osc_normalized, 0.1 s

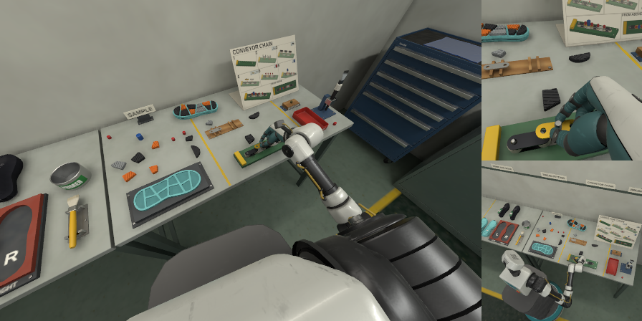R 483 -286 70, 20 52 -83, 94 -35 0, 0, tips 15 37 124, 16 60 125, 7 44 66, -10 42 59, -22 40 54. Base. Camera 82 -30 601, 53 -21 -82, -35 -94 1

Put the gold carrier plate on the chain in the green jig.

[0.004, 0.000, -0.005, 0.000, 0.000, 0.000, 1.00, 0.000, 0.000, 0.000, 0.000, 0.000, 0.000, 0.000, 0.000, 0.000, 0.000, 0.000, 0.000, 0.000, 0.000, 0.000, 0.000, 0.000, 0.000]
